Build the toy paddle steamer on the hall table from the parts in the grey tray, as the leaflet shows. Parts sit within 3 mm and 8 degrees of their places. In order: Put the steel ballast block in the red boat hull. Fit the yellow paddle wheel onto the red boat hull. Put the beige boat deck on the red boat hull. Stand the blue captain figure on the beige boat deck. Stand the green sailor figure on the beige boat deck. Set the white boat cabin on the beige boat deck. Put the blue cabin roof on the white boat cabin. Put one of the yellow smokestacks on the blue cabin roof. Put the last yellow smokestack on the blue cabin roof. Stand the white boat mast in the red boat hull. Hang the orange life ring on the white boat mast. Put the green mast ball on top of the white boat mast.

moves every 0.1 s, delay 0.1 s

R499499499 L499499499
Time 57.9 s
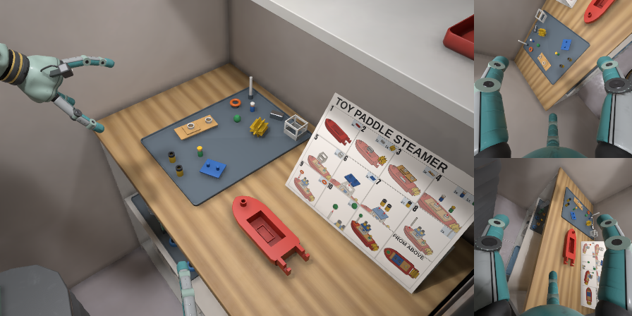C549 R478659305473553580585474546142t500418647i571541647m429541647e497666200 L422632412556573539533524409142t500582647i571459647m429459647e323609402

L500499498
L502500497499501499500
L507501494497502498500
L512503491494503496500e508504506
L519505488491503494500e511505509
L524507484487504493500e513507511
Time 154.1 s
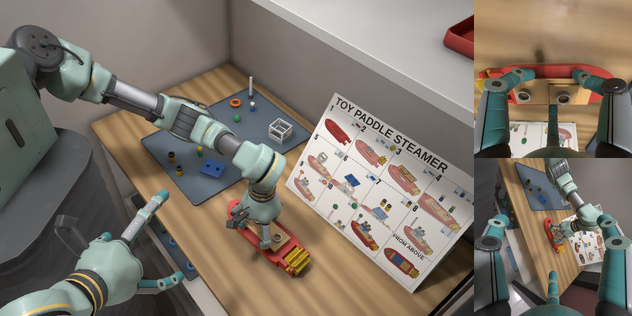C549 R463640329528553580595474484142t500418647i571541647m429541647e413647235 L514708376500600501405499530072t500543646i536481646m458476647e468664428

hold
L499500500
hold
hold
Li496498500
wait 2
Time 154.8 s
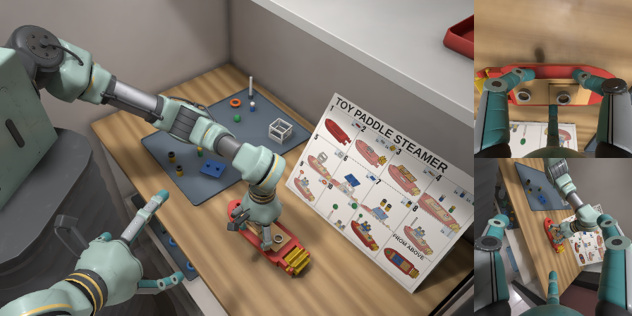C549 R463640329528553580595474484142t500418647i571541647m429541647e413647235 L514709376500600501404500529073t500543646i537480646m457476647e468665427

Lt500498500i498499500m504503500
Lt500501500i500501500m501500500
L499499500t500502500i501499500m499499500
Lt500503500i503498500m498499500
Lt500504500i504497500m497498500
Lt500509500i510493500m493496500
Lt500509500i512492500m491495500
Li512491500m491495499
Li510493500m496497499
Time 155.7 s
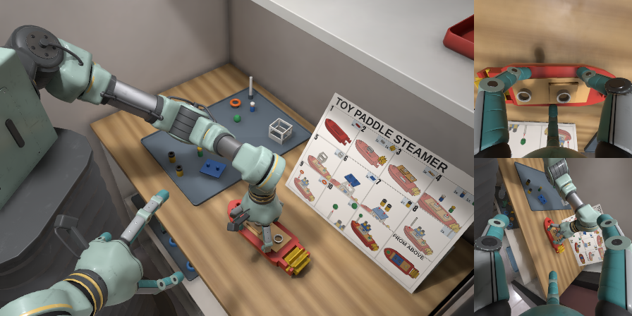C549 R463640329528553580595474484142t500418647i571541647m429541647e413647235 L514709375500600501404500529089t500552646i543476646m452472647e468665427

Li507495500m502501500
L498499500i504497500m505503500
Li501498500
Li499500500
L498499500
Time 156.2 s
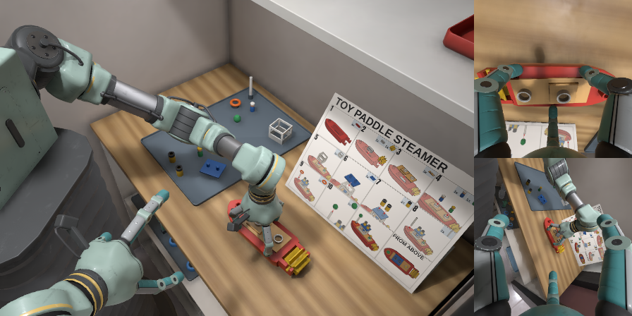C549 R463640329528553580595474484142t500418647i571541647m429541647e413647235 L514709375500600500404500529098t500555646i552469646m451472646e468665427

L498497500i498502500
L498495500i497502501
L498489500i497503501
L499481501i497502500
L499477508500497500500t500494500i493504500m508504500
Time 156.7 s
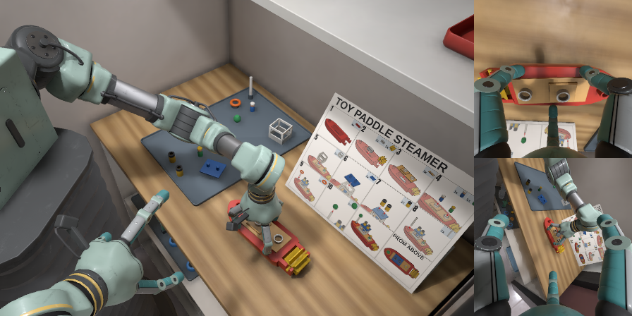C549 R463640329528553580595474484142t500418647i571541647m429541647e413647235 L513708375500600501404500529095t500555646i549471647m452473646e468664428

L499478520500493500500t500490501i490506500m511506501
L499484536500488500500t500490500i490506500m511506500e500489529
L499490550500483500500t500489500i490506500m510506500e492493538
L499495560500479500500t500488500i490506500m510506500e487494543
L498497564500478500500t500488500i490506500m510506500e483493545
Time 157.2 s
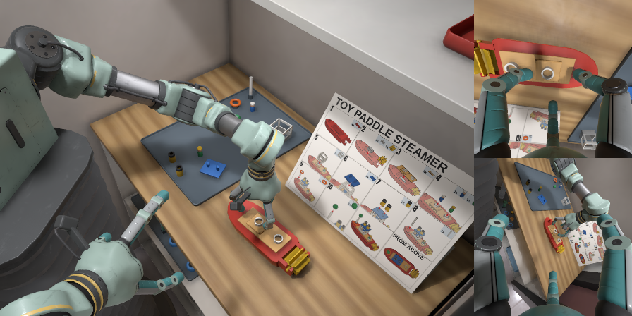C549 R463640329528553580595474484142t500418647i571541647m429541647e413647235 L514701388501600501401501514068t500542647i537478647m465480646e470659438

L498498565500478500500t500488500i490506500m510506500e481492544
L498498564500478500500t500488500i489506500m510506500e480492541
L499498564500477500500t500488500i489506500m510506500e480491539
L499498564500477500500t500495500i490506500m506503500e479490536
L499498564500477500500t500495500i495503500m505503500e479489534
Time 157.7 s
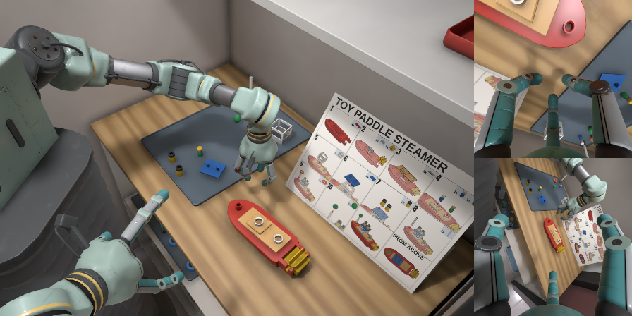C549 R463640330528553580595474484142t500418647i571541647m429541647e413647235 L514700416500600501402501480033t500523647i522487647m479488647e461655458

L498498564500478500500t500499500i499501500m501501500e479488531
L498498564500478500500t500492497i493504496m508505496e480488528
L498498564500478500500t500498500i498501500m502501500e481488526
L499497564500477500500t500494498i492505497m508504497e483488523
L499498563500477500500t500491496i487508494m512507494e484488520
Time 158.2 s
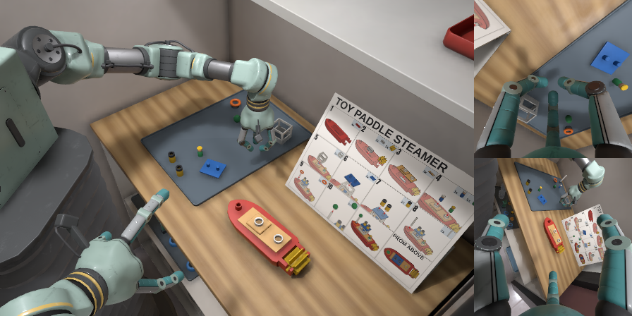C549 R463640330528553580595474484142t500418647i571541647m429541647e413647235 L514700447500600500416500445019t500518646i515491646m485491645e450649475

L499497563500478500500t500501501i502499501m498499501e486488517
L498497563500478500500
L498498564501478500500
L498498563501478499500t500503501
L498498562501478499500
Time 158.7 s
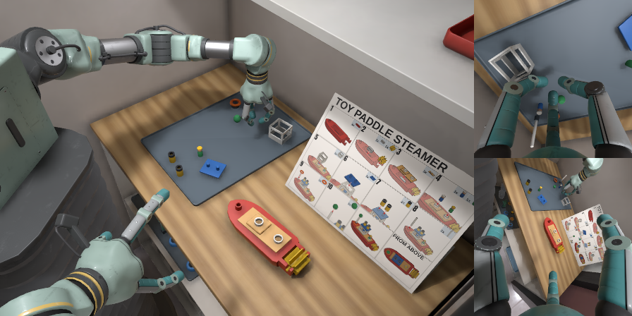C549 R463640330528553580595474484142t500418647i571541647m429541647e413647235 L514700472499600500437499423021t500518647i516491646m484491646e445644481

L498497562500478499500
L498498557500479500500
L498499550501482500500
L498502538501486500500
L499505527501490500500
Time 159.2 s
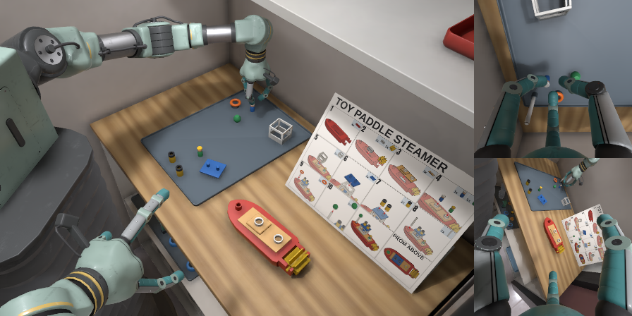C549 R463640330528553580595474484142t500418647i571541647m429541647e413647235 L515700497499600499463499407022t500519647i517490646m483491646e445639484

L499507516501494499500
L498509507
L498509502
L498510500500500500500
L499508499
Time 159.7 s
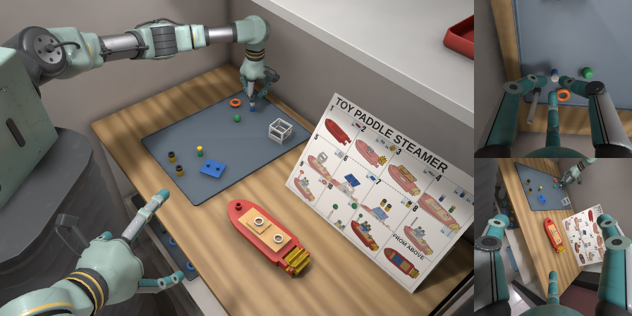C549 R463640330528553580595474484142t500418647i571541647m429541647e413647235 L515705503500600500470500405022t500519647i517490646m483491646e447640482

L499505498
L499502499
L498500499
hold
hold
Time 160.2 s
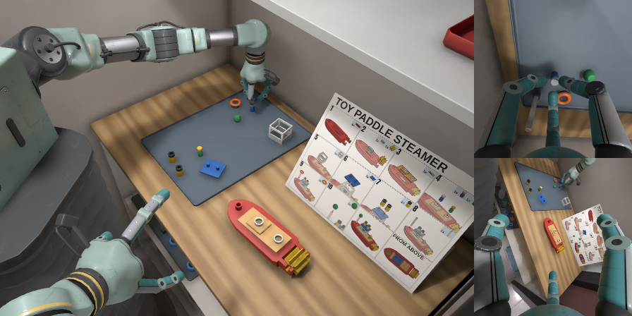C549 R463640330528553580595474484142t500418647i571541647m429541647e413647235 L515707503500600500470500405022t500519647i517490646m483491646e448641481

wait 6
L498498498
L498498497
hold
hold
hold
L496503500
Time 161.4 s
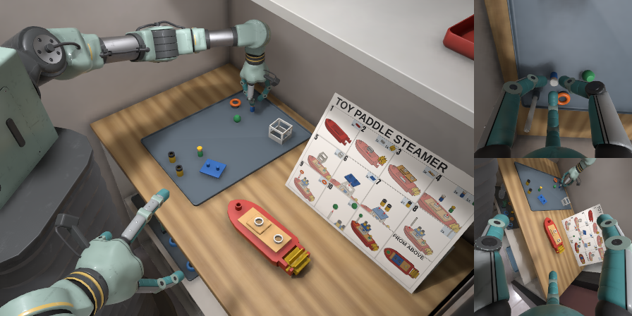C549 R463640330528553580595474484142t500418647i571541647m429541647e413647235 L515707502500600500470500405022t500519647i517490646m483491646e447641481

L495509500
L496515500
L498516499
L498513498
L499508499
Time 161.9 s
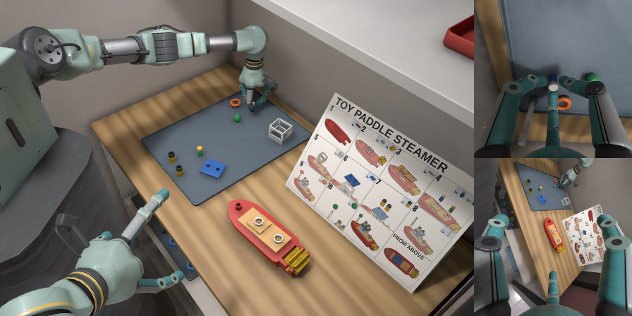C549 R463640330528553580595474484142t500418647i571541647m429541647e413647235 L514712503500600500470500405022t500519647i517490646m483491646e448643480

L498503499
hold
hold
Lt500496500i497502500m503502500
Lt500495500i496502500m504502500
Lt500495500
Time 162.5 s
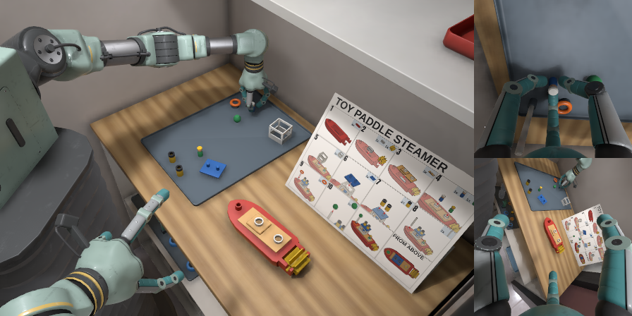C549 R463640330528553580595474484142t500418647i571541647m429541647e413647235 L514714503500600500470500405020t500517647i516491647m484491646e448644479

Lt500495500i496502500m504502500
Lt500495500i496502500m504502500
Lt500495500i496503500m504502500
Lt500499500i499501500m501500500
Lt500497498i495503497m505503497
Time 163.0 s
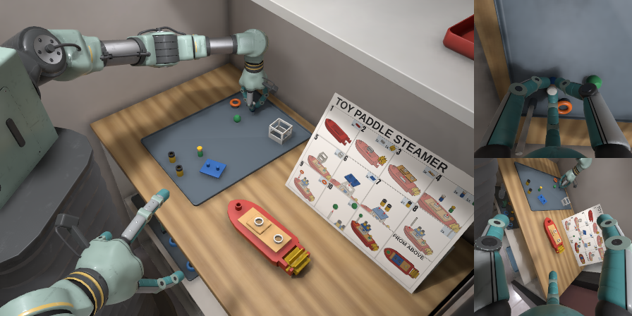C549 R463640330528553580595474484142t500418647i571541647m429541647e413647235 L514714503500600500470500405010t500512647i512493647m488493647e448644479

Lt500495496i492504495m507505495
Li493504496
Lm506504497
L498495499t500495498m506503497
L498492499
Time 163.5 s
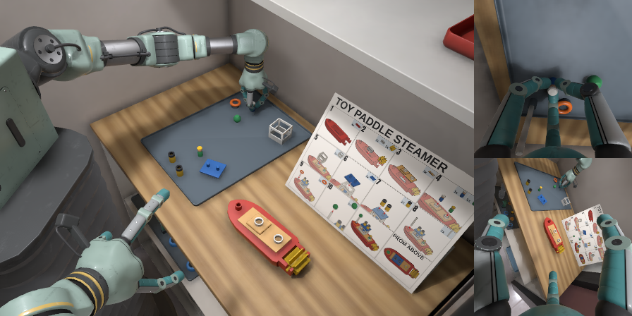C549 R463640330528553580595474484142t500418647i571541647m429541647e413647235 L514714503500600500470500405008t500512646i511494646m489494646e448644479

L498486499
L498483499
L498485499
hold
hold
